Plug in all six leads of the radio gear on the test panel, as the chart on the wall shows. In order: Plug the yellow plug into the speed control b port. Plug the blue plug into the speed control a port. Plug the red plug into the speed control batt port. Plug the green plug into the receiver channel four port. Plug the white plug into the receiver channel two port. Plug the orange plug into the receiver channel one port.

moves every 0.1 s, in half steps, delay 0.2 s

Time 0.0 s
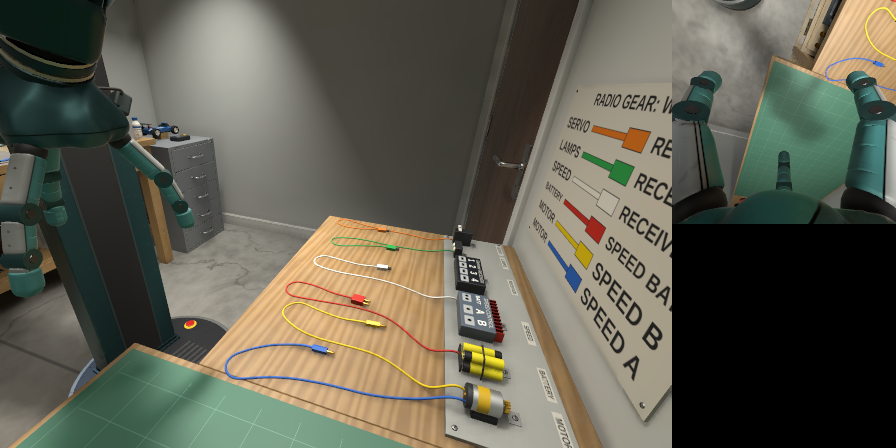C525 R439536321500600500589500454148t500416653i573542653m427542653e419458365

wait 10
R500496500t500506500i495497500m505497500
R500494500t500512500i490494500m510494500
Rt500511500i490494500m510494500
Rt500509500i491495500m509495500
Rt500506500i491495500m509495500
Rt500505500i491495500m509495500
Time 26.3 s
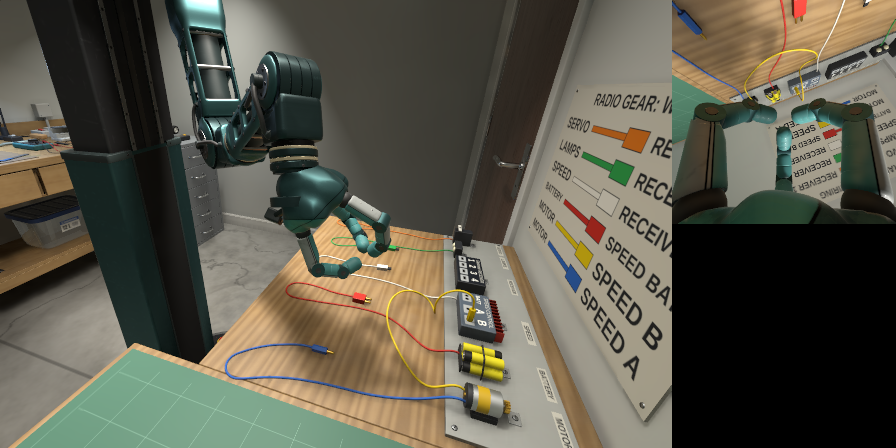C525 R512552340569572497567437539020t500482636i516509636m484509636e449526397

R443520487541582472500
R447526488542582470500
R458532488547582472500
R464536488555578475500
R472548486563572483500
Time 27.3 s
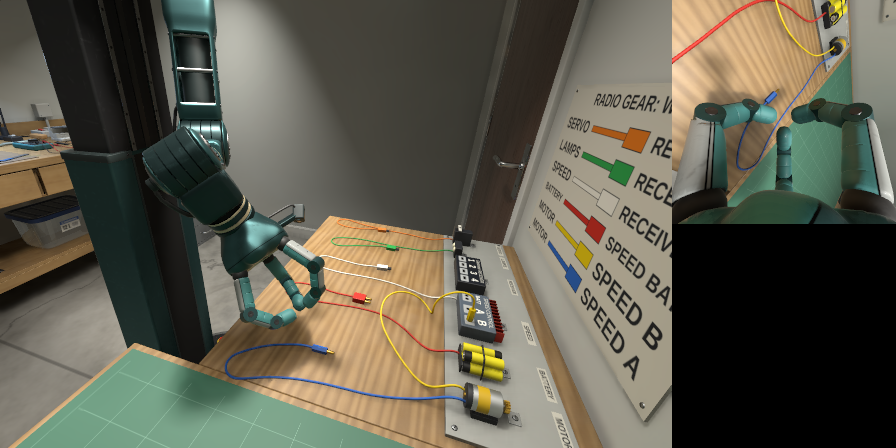C525 R492575331560575473509461409020t500482636i516509636m484509636e439527394

R506516499509492504500
R502506502
hold
hold
hold
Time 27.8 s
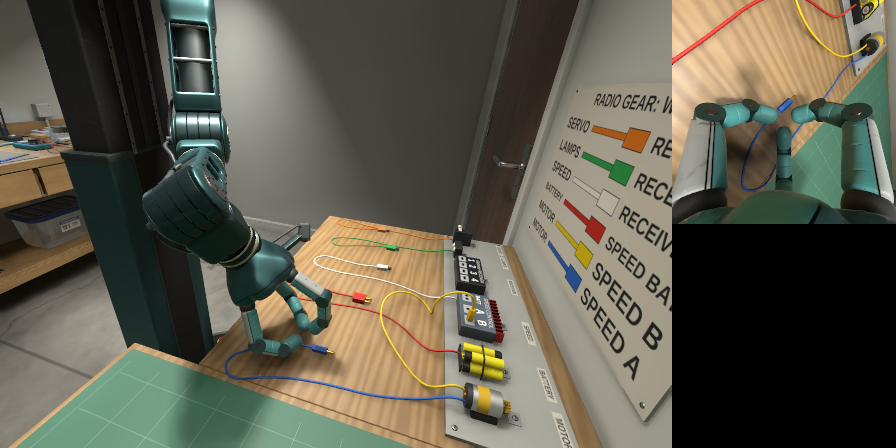C525 R494580331558580483514470406020t500482636i516509636m484509636e442523386

R507504497
R513510497500502502500
R520516494503502507500
R525522491504502511500
R522520493502502511500
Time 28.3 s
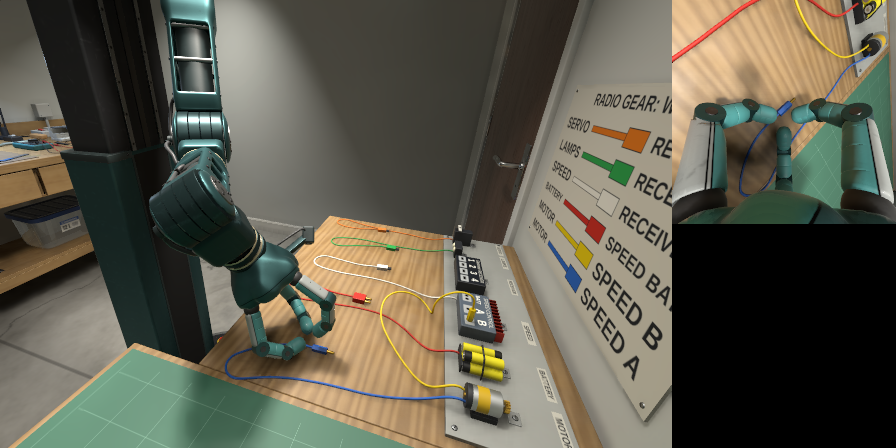C525 R496582330556581484514471405020t500482636i516509636m484509636e444522385

R513514497
R504506499500500502500
hold
Rm500500501
Rt500502500i498499500m502499501
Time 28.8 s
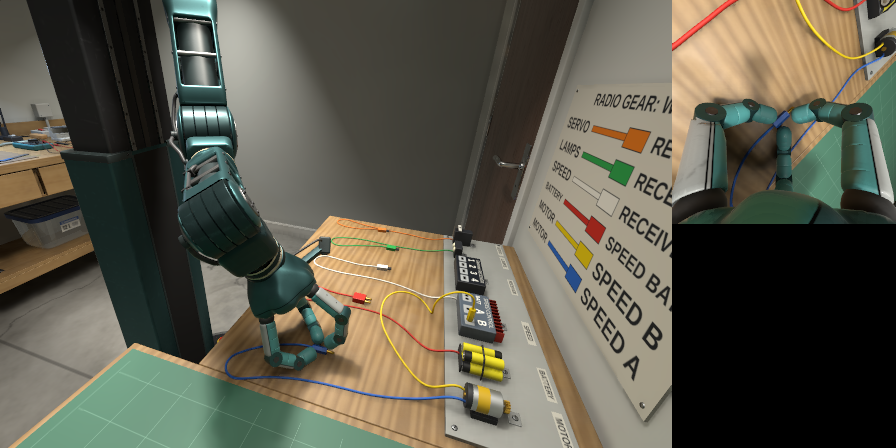C525 R499585329552584484515472405019t500482636i516509636m485509636e447520382

Rt500505500i496497500m504498500
Rm504498500
Rt500504500i496497500m504498500
Rt500501499i498499498m502499498
Rt500502498i496498497m504498497
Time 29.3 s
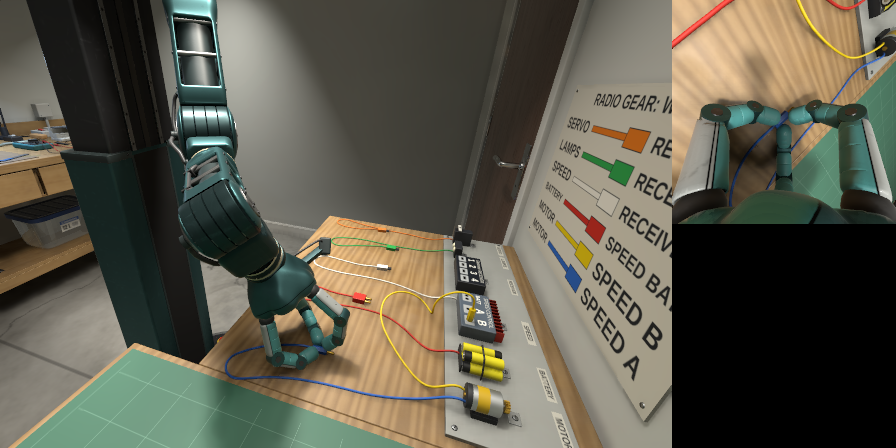C525 R499585329552584484515472405011t500487636i512507637m488507636e447520382

hold
Rm504497498
Rt500503499
hold
hold
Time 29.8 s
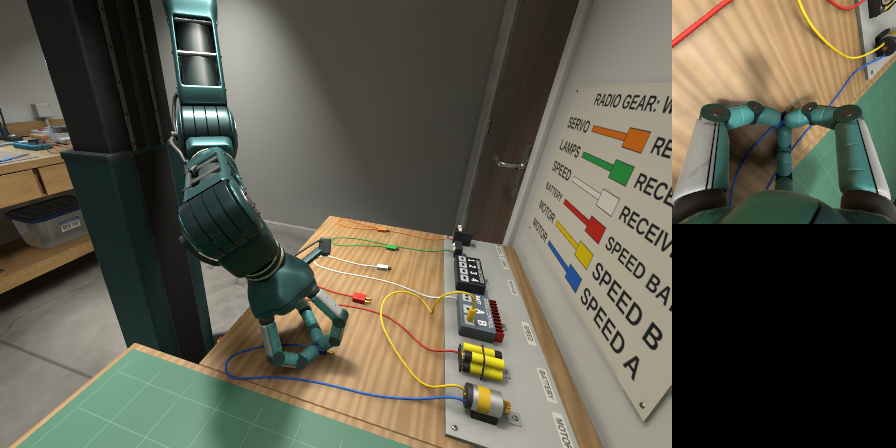C525 R499585329552584484515472405008t500487636i508505634m488507636e447520382

R502490502502500500500t500504497i498499499m505497496
R502472502500502500500t500507495i495497496m509495493
R506444501487506495500i494497496m510494493
R510424508473508494500t500504497i499500500m506496496
R525414518454502502500i502501502
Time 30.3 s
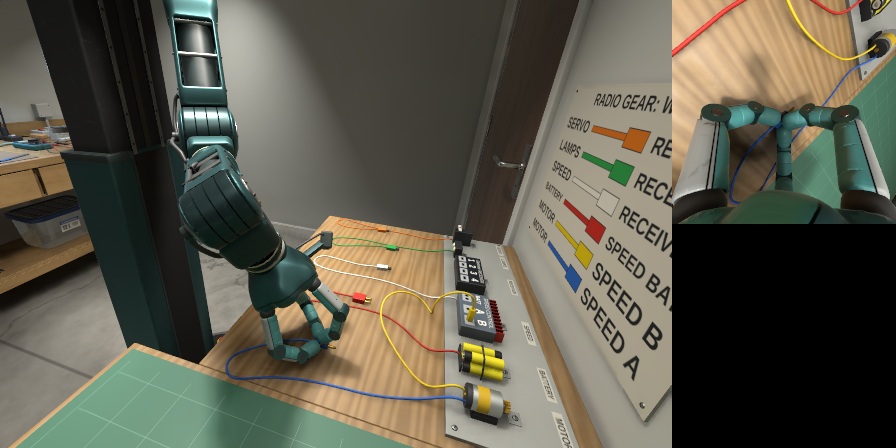C525 R500581329552584482514471405005t500487636i505503632m488507636e447521383

R537412525438490513500i501501501m507496495
R543428526429474525500t500506496i499499499m508495494
R546446525429462535500t500507495i497498498m509494493
R546462523433452544500t500508494i496498497m511494492
R546470523439448552500t500509494i496498497m512493491
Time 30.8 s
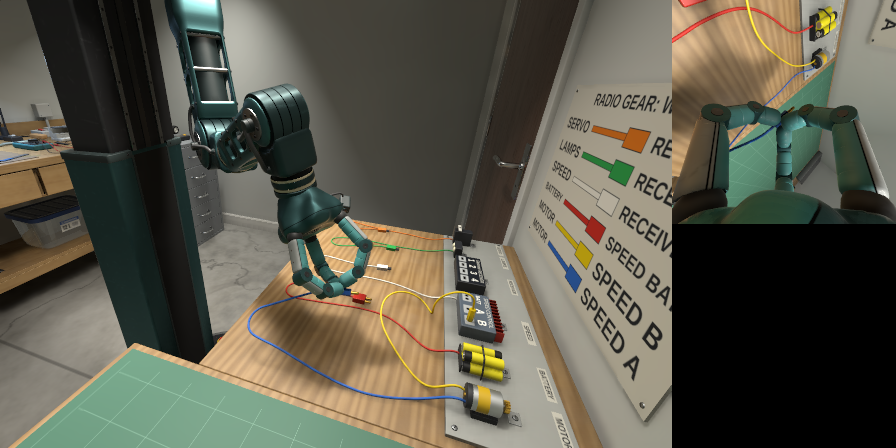C525 R509559334547570446534429438004t500487636i504502631m489507636e447528402

R548478525448448558500
R552482526454450566500
R555488527463454572500
R559492528467454575500
R555498527462448561500
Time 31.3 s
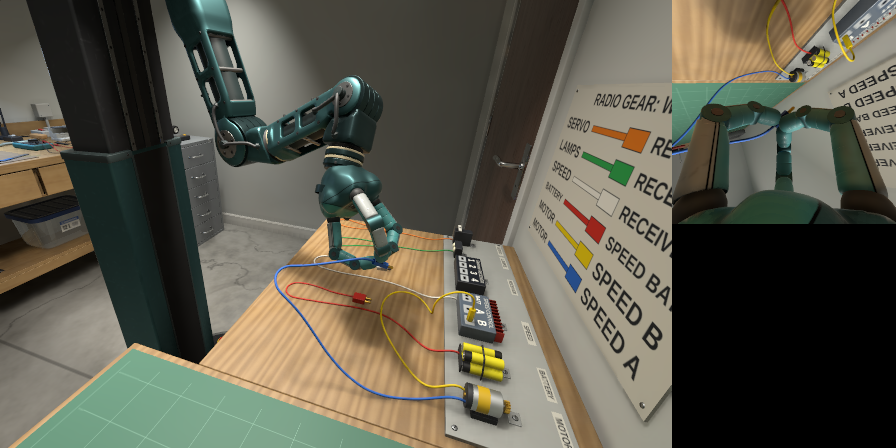C525 R522553340539567436586449498003t500487636i503502631m489507636e459525406

R550506526453436547500
R542512522450430538500
R543516520451428536500
R543522518451426536500
R546528514451426536500
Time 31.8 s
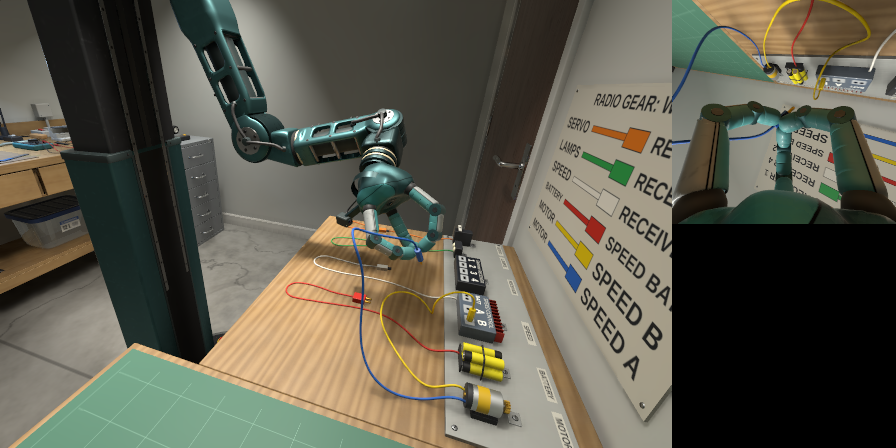C525 R535555346547558434581502559003t500487636i503502631m489507636e459526413

R551540509453430537500
R558552505458438532500
R561564501473458521500
R561566495488480508500
R547550490
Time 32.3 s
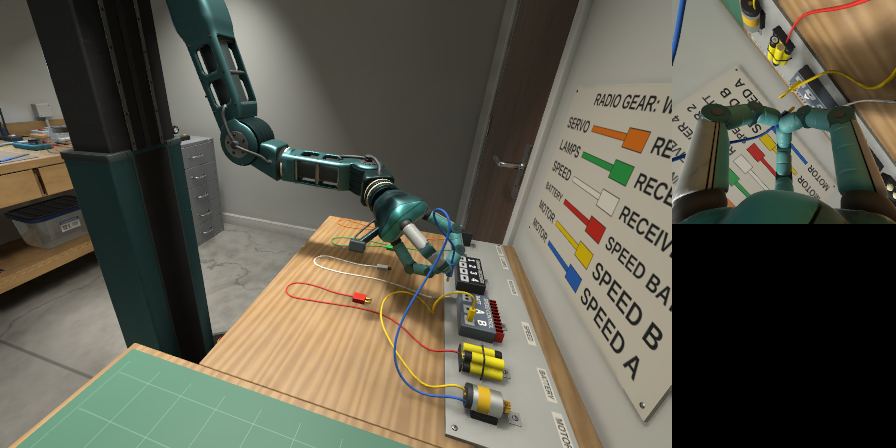C525 R549564349564553444533546582003t500487636i503502631m489507636e455528414

R531530491
R513512495t500510494i496498498m513492491
Rt500508496i500500501m510494494
R498500500t500506497i502501502m507496496
Rm508496495
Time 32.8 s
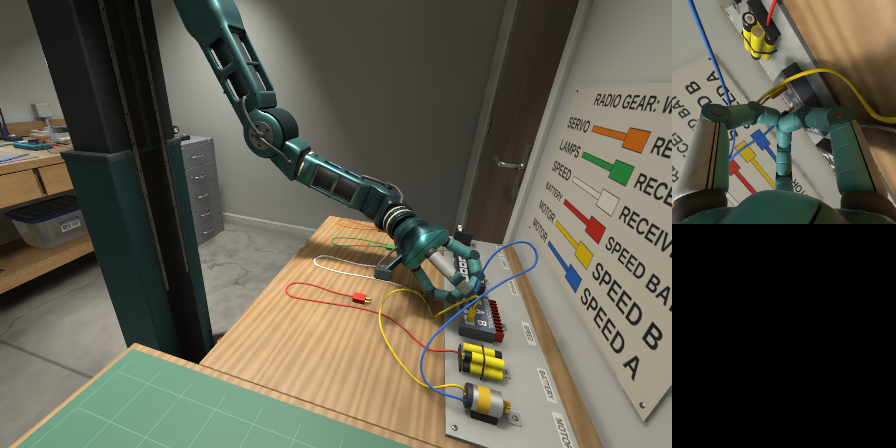C525 R558573348566552446529549582003t500487637i503502631m489507637e468522410

hold
hold
hold
hold
hold
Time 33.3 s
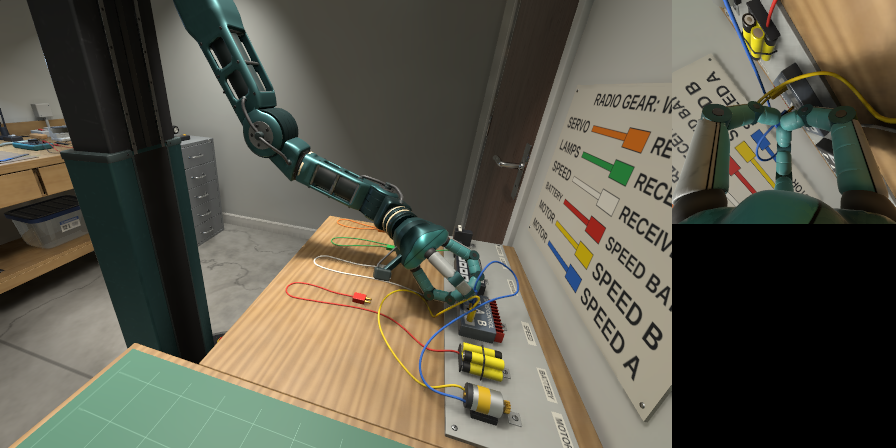C525 R558574348566552446529549582004t500487637i504503633m489506637e468522410

hold
hold
hold
hold
hold
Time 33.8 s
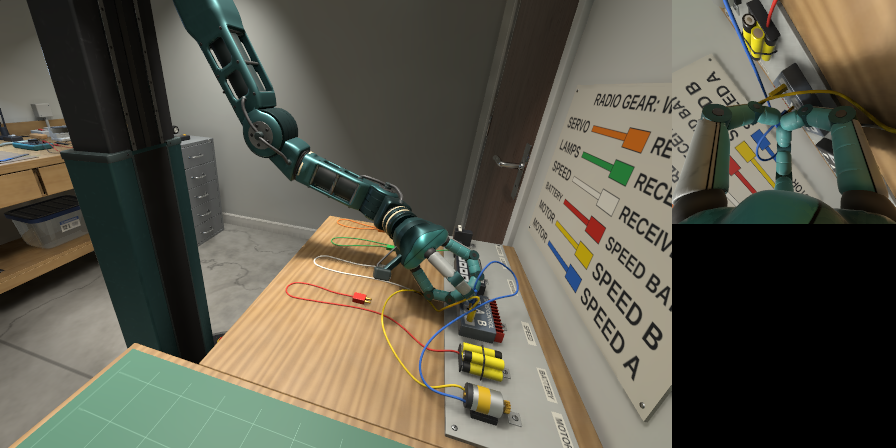C525 R558574348566552446529549582004t500487637i504503633m489506637e468522410

hold
hold
R500502500498500498500
R500504502497500495500
R500506502
R500506502
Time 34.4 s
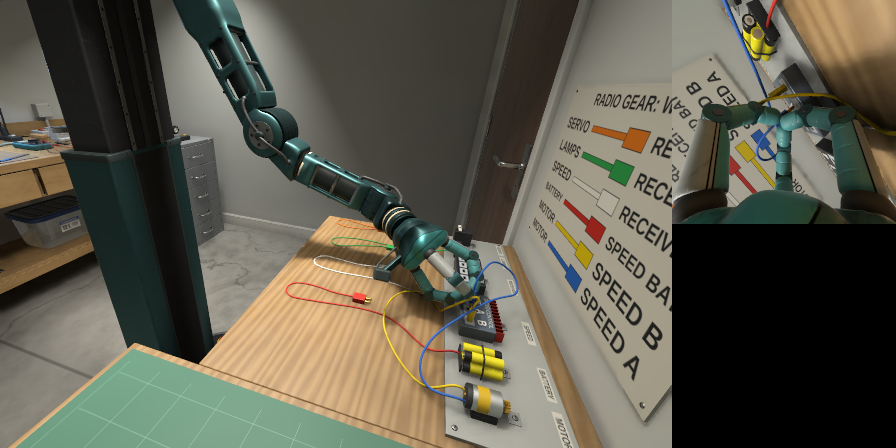C525 R557574348567550445530549582004t500487637i504503633m489506637e468522410

R500506500
R500506500
R500506500
R500508500
Rt500507496i499499500
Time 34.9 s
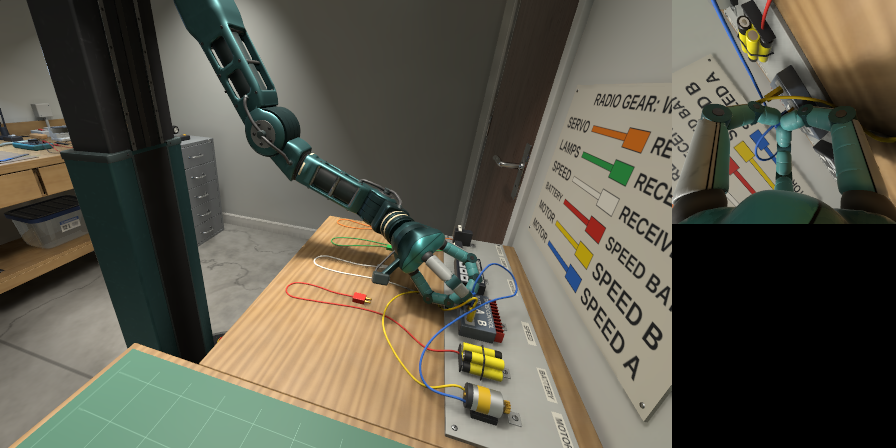C525 R557575348567550445530549582004t500487637i504503633m489507637e469522410

Ri498499499m510494494
Rt500509495i497498498m511494493
Rt500510494i496498497m512493491
Rt500511493i495497496m514492490
Rt500512492i494497495m515491488
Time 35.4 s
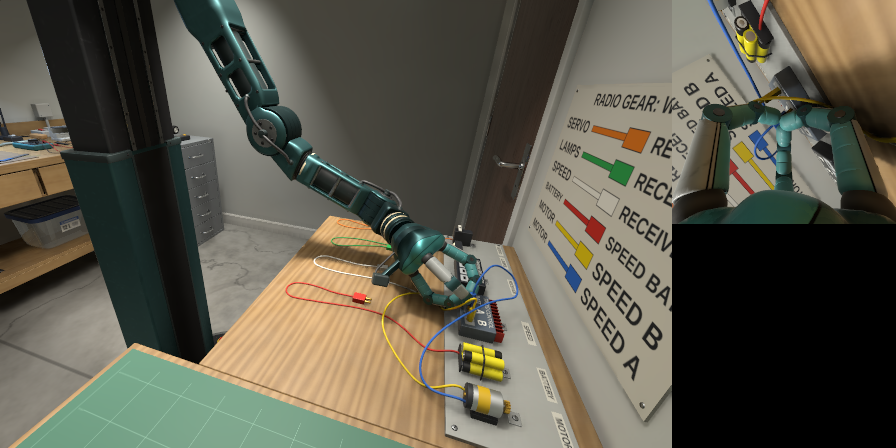C525 R557576348567550445530550582003t500487638i503502633m489506638e470521410

Rt500511492i495497496m514492489
Rt500512491m515491488
hold
R498504500505502505500i495497495
R498506502508502510500
R498508502508500512500
R498510502506500510500
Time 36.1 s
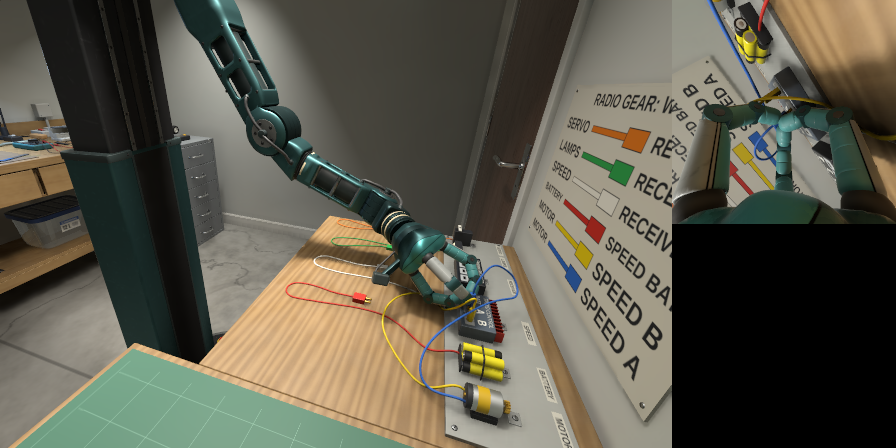C525 R557576348566552446530548582002t500487638i502501632m489507638e470521410

R498512500505500507500
hold
R498510500
hold
hold
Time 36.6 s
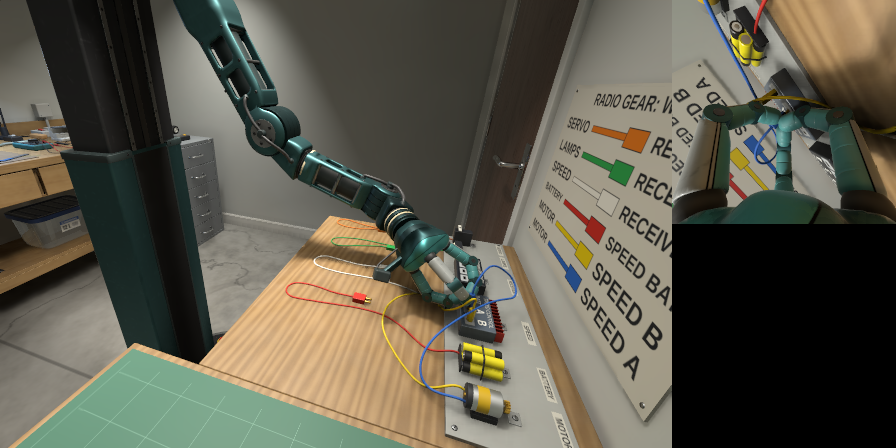C525 R557577348563557448527547584002t500487638i502501632m489507638e470521410

R502502498500500500500
hold
hold
hold
hold
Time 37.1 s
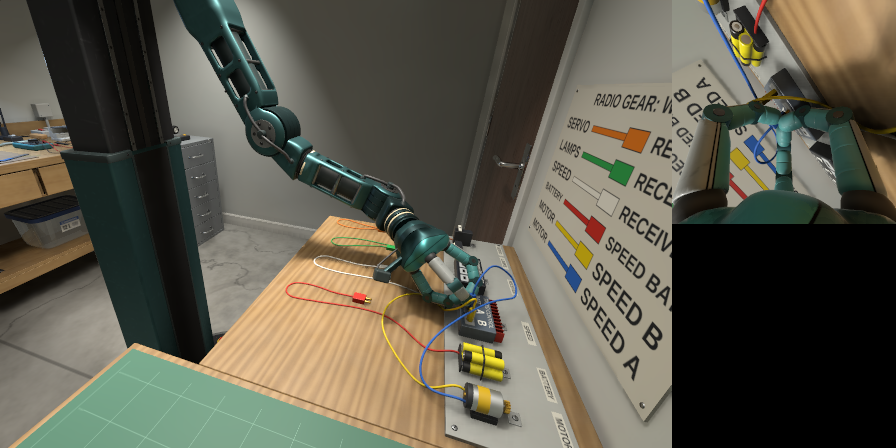C525 R557577348563557448527547584002t500487638i502501632m489507638e470522410

R500500500
hold
hold
hold
Rt500512492i495497496
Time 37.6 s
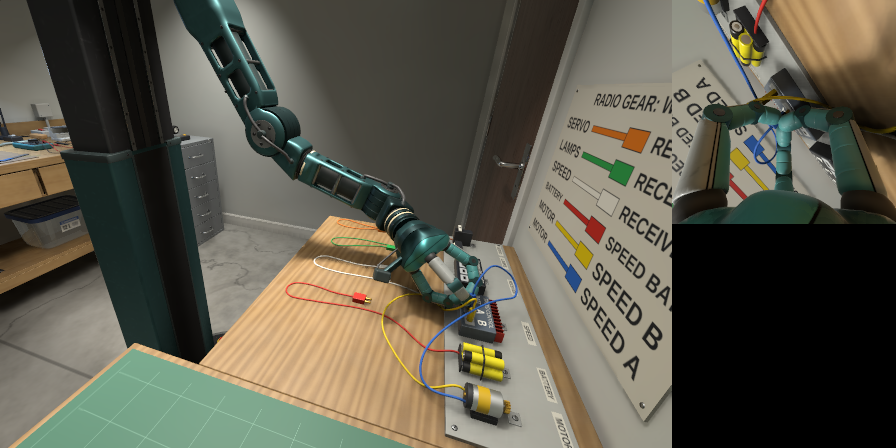C525 R557577348563557448527547584002t500487638i502501632m489506638e469522410

Rt500509494i498499498m512493491
Rt500503496i505503501m505497495
Rt500498498i510506504m499501498
Rt500497499i510506504m498501499
Rm497501499
Rm498501500
Ri503502502
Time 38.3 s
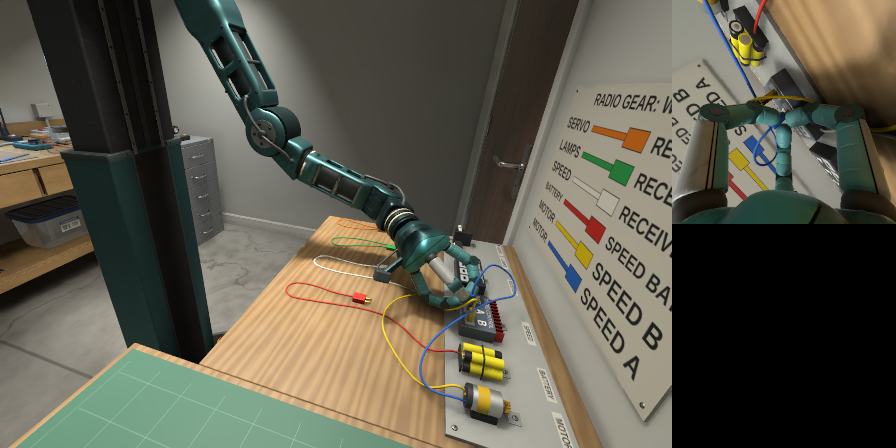C525 R557576348563557448527547584012t500485637i511506635m487507636e469522410

R498500500502502502500
R498494500509504514500i503502502
R500488498517504526500
R503482495526498539500
R504484493535490547500i500500499
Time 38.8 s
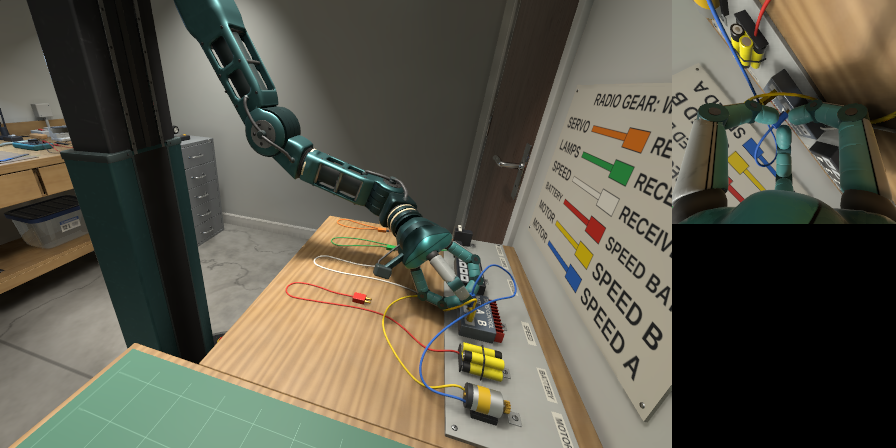C525 R557576348558564449525545586015t500484637i514508637m486508636e469522410

R505486495537474547500i499499499
R505488495532460540500
R503490495524456528500
R501492494516458518500
R501496496508468508500
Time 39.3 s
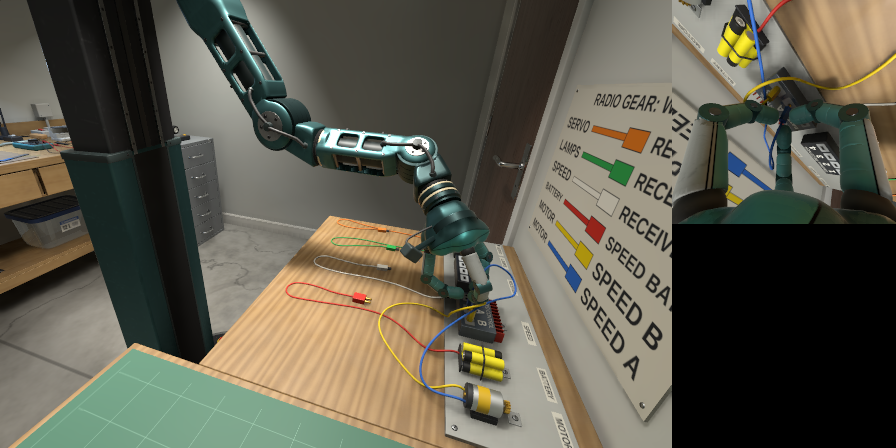C525 R557573348536591480493524597015t500485637i514508636m486508636e475517403

R501496496503482503500t500502500i498499500m502499500
R500500500t500505500i496498500m504498500
R502500500500498500500t500505500i496498500
R500502502t500505500i496498500m504497500
Rt500505500i496498500m504498500
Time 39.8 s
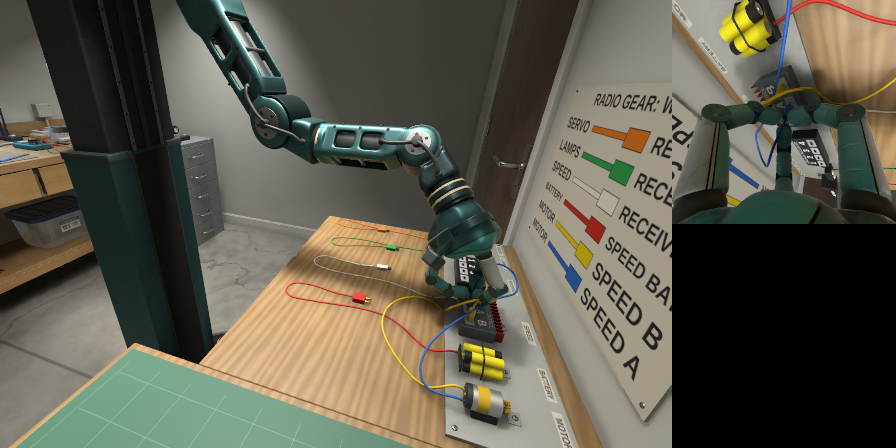C525 R558572347533594492473517595008t500489637i510506636m489506636e476515398

Rt500505500i496498500m504498500
Rt500505500i496497500m505497500
Rt500501499i495497499
Ri495497499m501499499
Ri494497498
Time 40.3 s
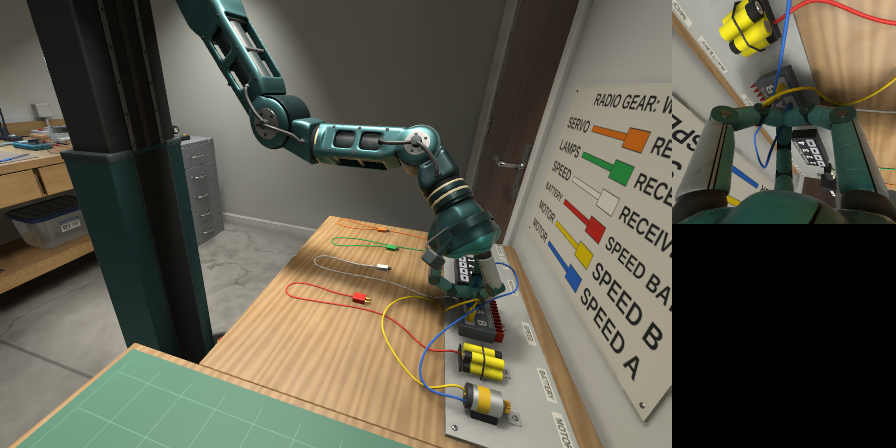C525 R558572347533594492473517595000t500492638i506504638m492504638e475515398

Rt500504498i497498497m504498497
Rt500507495i493496493m510494493
Rt500511492i489493489m514492488
Rt500511492i487493488m515491488
Rm514492488
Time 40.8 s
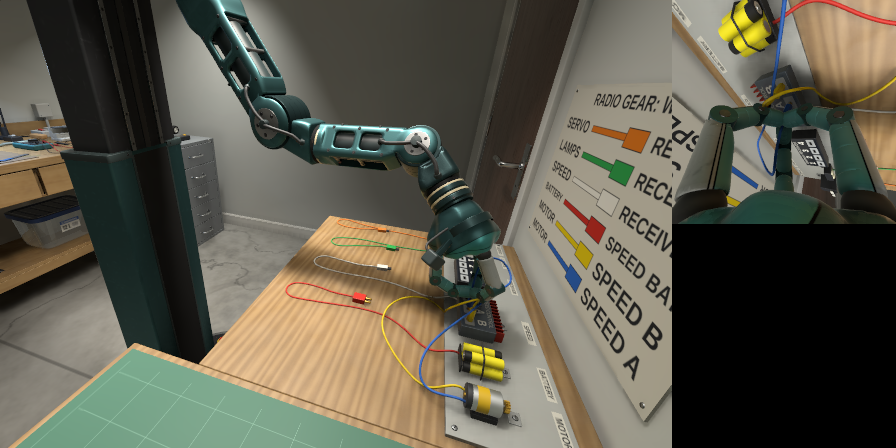C525 R558572347533594492473517595000t500493637i505503637m493504637e475515398

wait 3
R500502500
R500504500
R500508500
R498510500
R498514500
R498518502
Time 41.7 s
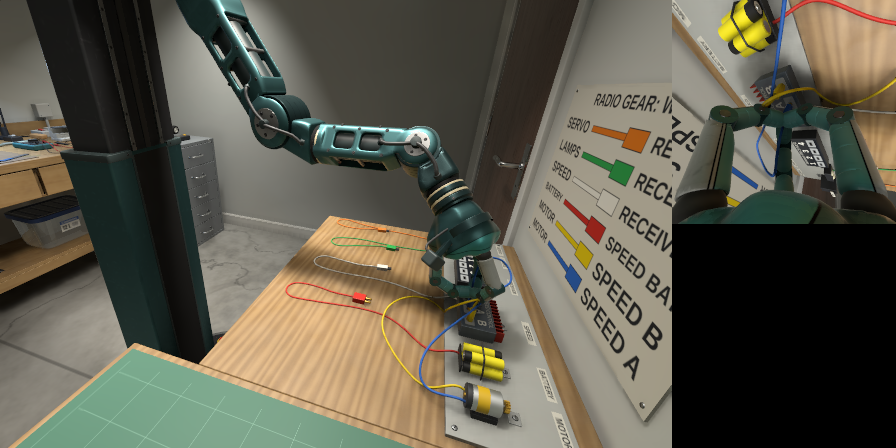C525 R558573347533594492473518595000t500493636i505503636m493504637e475515398

R496522501
R496524501
R496528501
R496530501
R496530501
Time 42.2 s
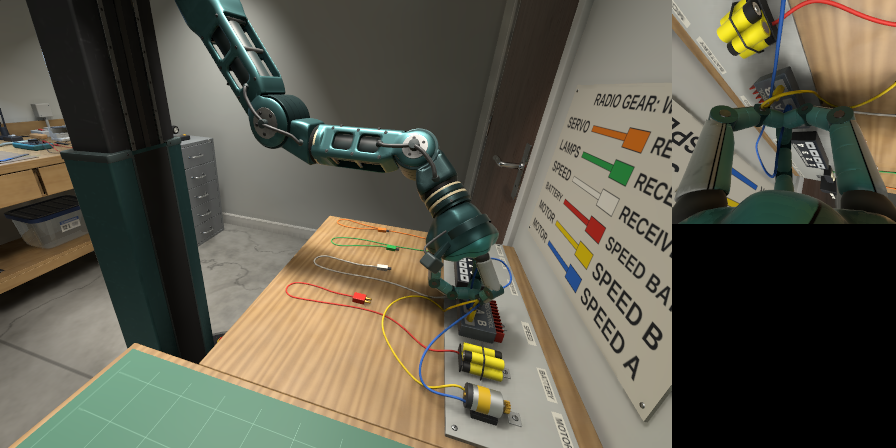C525 R557573347534594492473518595000t500493636i505503636m493504636e475515398

R496526501
hold
hold
R498510500
R502496500i488493490
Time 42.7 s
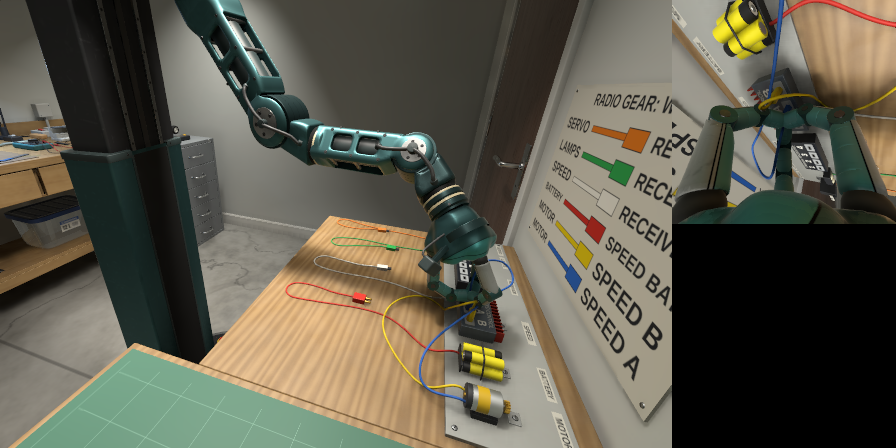C525 R557574347535593492473518595000t500493635i505503635m493504636e475515398

R502494498t500505496i493496494m508495493
Rt500496499i503501498m499501497
Rt500490501i509505500m492505500
R500496500t500489501i511506501m491505500
Rt500492501m492505501
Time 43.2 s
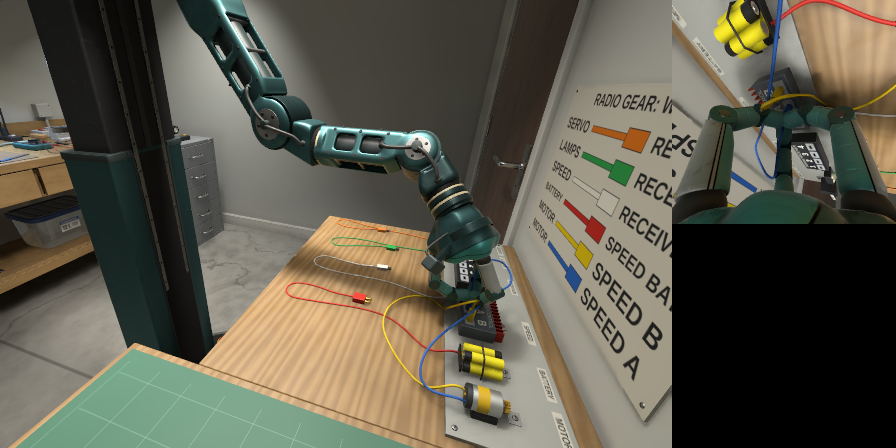C525 R558574347533594492473517595000t500491635i506504635m492505636e475515398

Rt500497500i504502501m497502501
hold
R498500502t500501500
R489494504
R476488507
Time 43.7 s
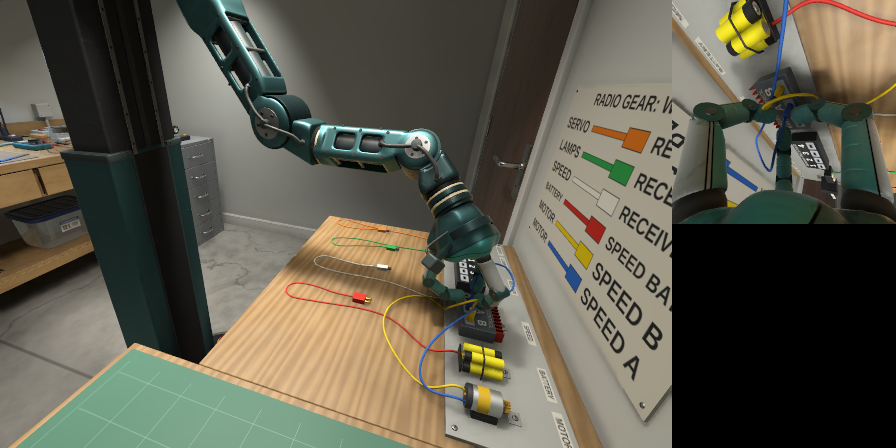C525 R558574347533594492473517595020t500481636i516509636m484509637e475515398

R452484514504504499500
R428482519512510494500t500497500i502501500m498501500
R422484519529528482500t500494500i505503500m495503500
R431490515545548471500
R442496512555562465500
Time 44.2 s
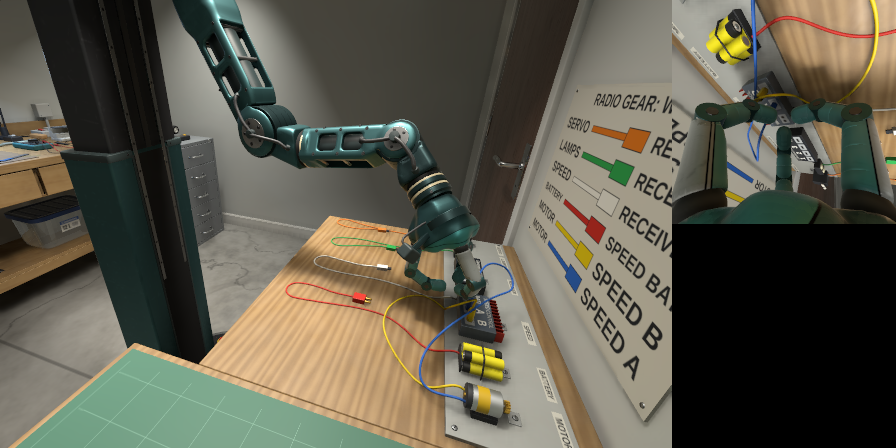C525 R546570350536593496479513597022t500481637i516510636m483510637e463523403

R451498509559566466500
R457500509559568466500
R459502509558568468500
R459502511558568472500
R459502511559570474500
